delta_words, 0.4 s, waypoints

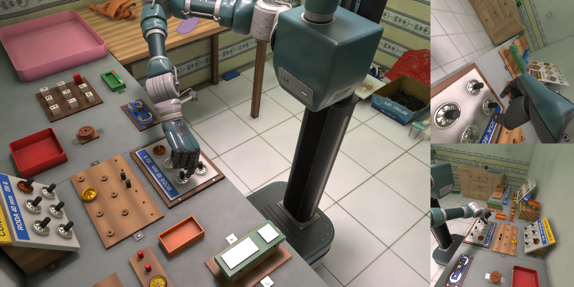R -94 701 591, -20 93 -30, 72 -6 -69, 21, tips 15 22 124, 15 71 126, 7 44 69, -10 41 61, -22 40 55. Base. Camera 765, 0 71 70, 100 0 0

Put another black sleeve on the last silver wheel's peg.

R left 46 up 27 near 5 ccw 9 open 1t500499500i500501500m499500505r500500504l500500503 B500500500
